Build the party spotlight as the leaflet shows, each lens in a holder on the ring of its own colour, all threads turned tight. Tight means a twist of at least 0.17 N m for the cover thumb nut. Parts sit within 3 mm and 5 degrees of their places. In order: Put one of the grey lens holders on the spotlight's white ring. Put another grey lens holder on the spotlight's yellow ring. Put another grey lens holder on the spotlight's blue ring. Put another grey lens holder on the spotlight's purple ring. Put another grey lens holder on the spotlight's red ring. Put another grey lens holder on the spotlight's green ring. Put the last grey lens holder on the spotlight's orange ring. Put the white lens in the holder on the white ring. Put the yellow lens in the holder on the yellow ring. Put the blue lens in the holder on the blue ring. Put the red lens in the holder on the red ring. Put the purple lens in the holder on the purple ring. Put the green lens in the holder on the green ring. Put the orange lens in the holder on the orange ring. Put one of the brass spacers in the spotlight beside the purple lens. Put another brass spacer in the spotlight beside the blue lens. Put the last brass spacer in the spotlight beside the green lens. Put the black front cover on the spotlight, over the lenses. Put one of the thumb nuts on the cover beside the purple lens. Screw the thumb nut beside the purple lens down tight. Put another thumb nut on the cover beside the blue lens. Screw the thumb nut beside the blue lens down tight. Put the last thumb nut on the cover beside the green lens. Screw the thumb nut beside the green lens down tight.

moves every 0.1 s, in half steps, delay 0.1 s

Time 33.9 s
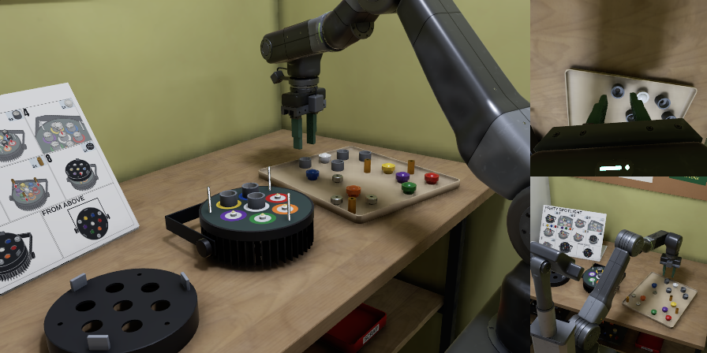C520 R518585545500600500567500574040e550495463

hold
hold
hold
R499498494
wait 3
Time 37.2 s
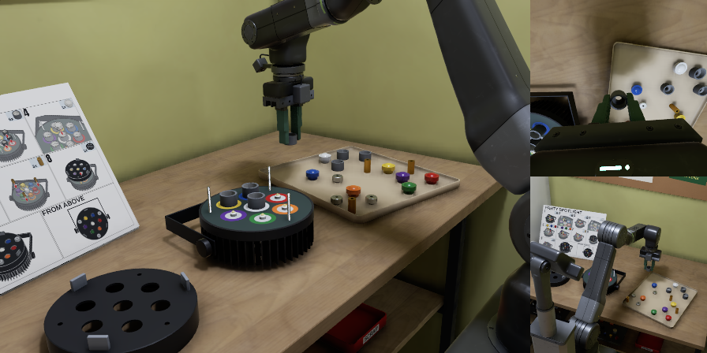C520 R507572511500600501569499573028e552476437

R466470401
R467474400
R467478400498502499500
R465484399
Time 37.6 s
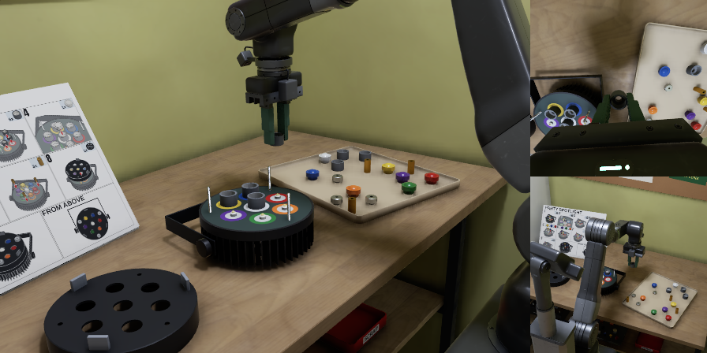C520 R500567490500600501570499571028e555470423

R465488399499502502500
R465494399499504502500
R465496399
R465500399
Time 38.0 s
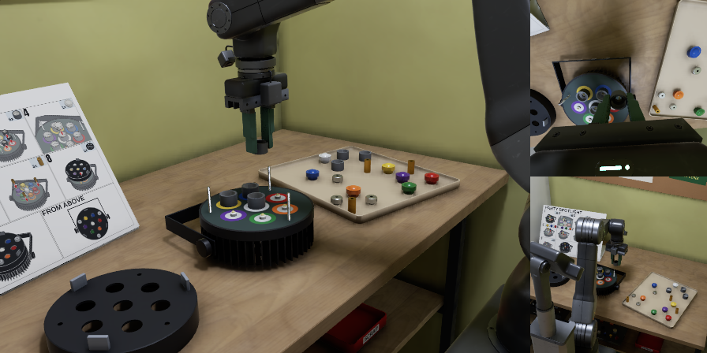C520 R492565468500600501572499570028e557467413

R467500400500502500500
R471506408
R475512422499502502500
R484528449
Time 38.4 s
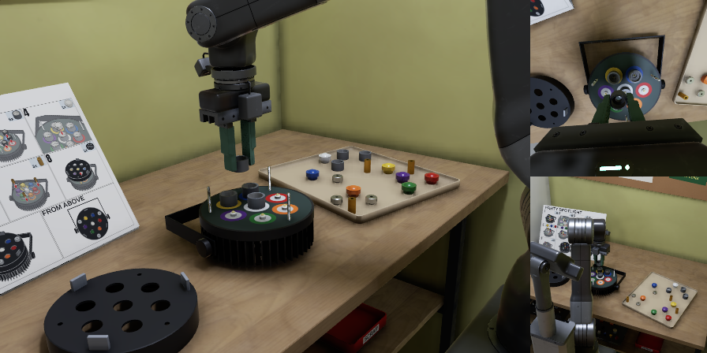C520 R484566447501600501573499569028e556466405

R493542474
R499548492
R501546498
R503530500
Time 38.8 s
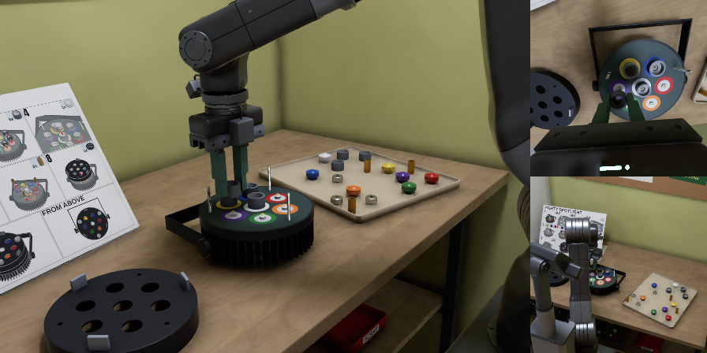C520 R483575441500600500573500569028e552467406

R503512500
hold
hold
R500500500
